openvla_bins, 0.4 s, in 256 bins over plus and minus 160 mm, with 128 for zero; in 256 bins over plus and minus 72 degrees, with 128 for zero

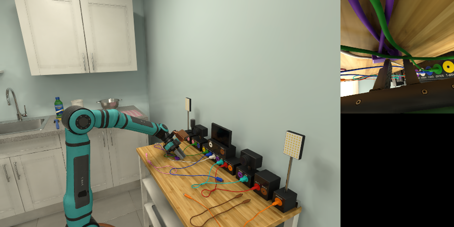R 82 280 1220, 65 72 -24, 56 -24 79, 23. Camera 1482, -3 -96 -27

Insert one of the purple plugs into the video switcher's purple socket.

126 128 130 128 128 128 53
